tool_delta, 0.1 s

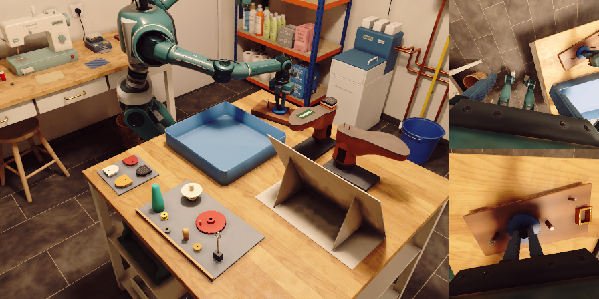R 264 917 1590, 1 100 0, 83 -1 -55, 17. L 93 610 1896, 0 100 0, 20 0 -98, 110. Base. Camera 985, 0 60 80, 100 0 0

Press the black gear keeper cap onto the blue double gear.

R501499505500500500483 L501501501500500500500 B500500500
